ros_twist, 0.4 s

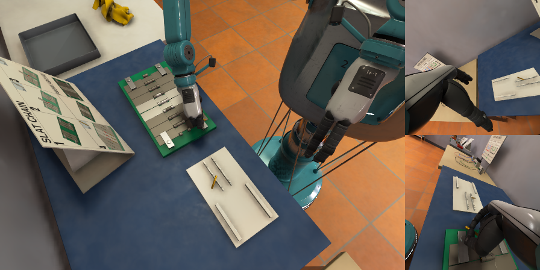R 295 -355 57, -10 19 -98, 87 50 1, 0, tips 18 36 106, 19 52 108, 7 45 63. L 342 -58 321, 0 0 -100, -100 0 0, 96, tips 15 12 123, 21 -106 124, 4 -106 125. Base. Camera 644 -133 702, -42 -26 -87, -50 87 -2

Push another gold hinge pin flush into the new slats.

right_twist: {linear: {x: -0.074, y: -0.152, z: -0.014}, angular: {x: 0.00, y: -0.02, z: 0.58}}
right_gripper: {position: 0.000}
right_thumb: {thumb_x: 0.000, thumb_y: 0.000, thumb_z: 0.000}
right_index: {index_x: 0.000, index_y: 0.000, index_z: 0.000}
right_middle: {middle_x: 0.000, middle_y: 0.000, middle_z: 0.002}
left_twist: {linear: {x: 0.000, y: 0.000, z: 0.000}, angular: {x: 0.00, y: 0.00, z: 0.00}}
left_gripper: {position: 0.096}
left_thumb: {thumb_x: 0.000, thumb_y: 0.000, thumb_z: 0.000}
left_index: {index_x: 0.000, index_y: 0.000, index_z: 0.000}
left_middle: {middle_x: 0.000, middle_y: 0.000, middle_z: 0.000}
cmd_vel: {linear: {x: 0.000, y: 0.000}, angular: {z: 0.000}}
